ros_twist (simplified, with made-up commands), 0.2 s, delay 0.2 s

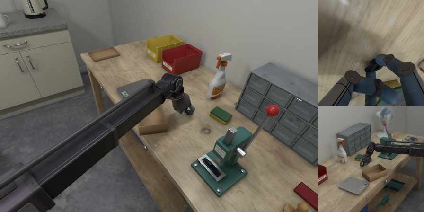R 309 -911 22, -1 -46 -89, 0 -89 46, 28, tips 0 29 102, 16 8 150, -17 9 150. Camera -171 -391 673, 61 -44 -67, -56 -83 4

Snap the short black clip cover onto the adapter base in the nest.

twist: {linear: {x: 0.000, y: 0.000, z: 0.000}, angular: {x: 0.00, y: 0.00, z: 0.00}}
gripper: {position: 0.013}
thumb: {thumb_x: 0.000, thumb_y: 0.000, thumb_z: 0.000}
index: {index_x: 0.000, index_y: 0.000, index_z: 0.000}
middle: {middle_x: 0.000, middle_y: 0.000, middle_z: 0.000}
